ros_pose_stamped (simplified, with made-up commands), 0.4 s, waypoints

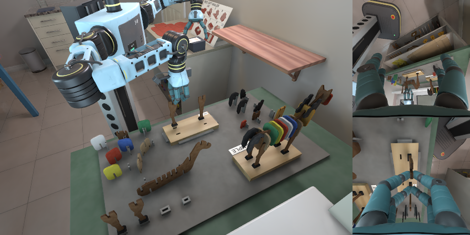R 395 -225 981, -1 1 -100, -65 76 1, 0, tips 19 -6 130, 19 8 132, -19 5 130, -19 -4 130. L 341 304 1036, 6 -42 -91, 99 14 0, 112, tips 19 66 131, 19 -66 131, -19 -66 131, -19 66 131. Base. Camera 583 -768 1419, -26 68 -68, 95 29 -7
right_pose: {position: {x: 0.3949, y: -0.2247, z: 0.9815}, orientation: {x: 0.346, y: -0.938, z: -0.004, w: 0.003}}
right_gripper: {position: 0.0000}
right_thumb: {thumb_x: 0.0186, thumb_y: -0.0064, thumb_z: 0.1303}
right_index: {index_x: 0.0186, index_y: 0.0079, index_z: 0.1316}
right_middle: {middle_x: -0.0186, middle_y: 0.0046, middle_z: 0.1297}
right_ring: {ring_x: -0.0186, ring_y: -0.0044, ring_z: 0.1300}
left_pose: {position: {x: 0.3406, y: 0.3035, z: 1.0356}, orientation: {x: 0.640, y: 0.738, z: -0.141, w: 0.163}}
left_gripper: {position: 0.1117}
left_thumb: {thumb_x: 0.0186, thumb_y: 0.0660, thumb_z: 0.1311}
left_index: {index_x: 0.0186, index_y: -0.0661, index_z: 0.1310}
left_middle: {middle_x: -0.0186, middle_y: -0.0661, middle_z: 0.1310}
left_ring: {ring_x: -0.0186, ring_y: 0.0660, ring_z: 0.1311}
base: {forward: 0.0000, left: 0.0000, turn_left: 0.000}

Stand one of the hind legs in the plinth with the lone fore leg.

right_pose: {position: {x: 0.3944, y: -0.2236, z: 0.9776}, orientation: {x: 0.347, y: -0.938, z: -0.011, w: 0.006}}
right_thumb: {thumb_x: 0.0186, thumb_y: 0.0236, thumb_z: 0.1103}
right_index: {index_x: 0.0186, index_y: -0.0371, index_z: 0.0906}
right_middle: {middle_x: -0.0186, middle_y: -0.0343, middle_z: 0.0935}
right_ring: {ring_x: -0.0186, ring_y: 0.0348, ring_z: 0.0936}
left_pose: {position: {x: 0.3407, y: 0.3037, z: 1.0355}, orientation: {x: 0.637, y: 0.739, z: -0.145, w: 0.165}}
